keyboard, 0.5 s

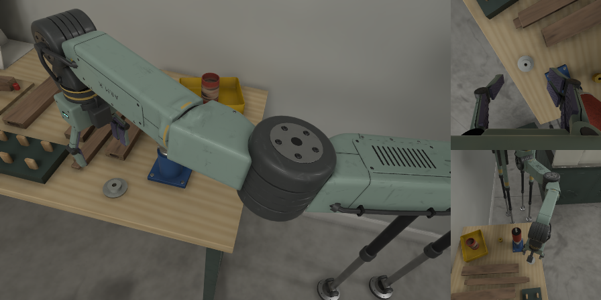R -223 475 422, -4 100 3, 65 0 76, 82. Base. Camera 625, 6 74 67, 100 -8 0

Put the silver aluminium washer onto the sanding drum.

> f70 s1 k1 e1 l2 x32
